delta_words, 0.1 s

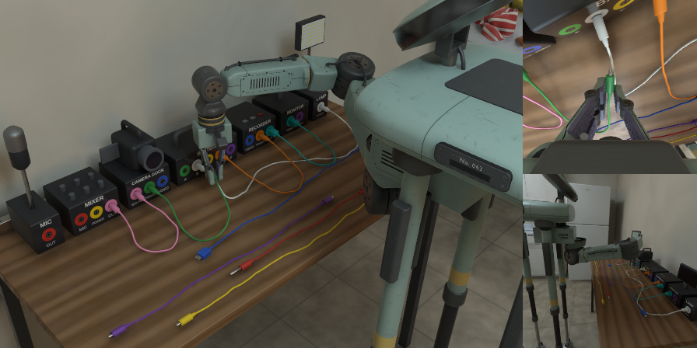R -116 832 1255, 1 100 0, 93 -1 37, 12. Base. Camera 905, 0 55 83, 100 0 0

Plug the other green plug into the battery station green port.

R left 27 down 8 away 9 ccw 10 tipleft 1 close 12 B500500500
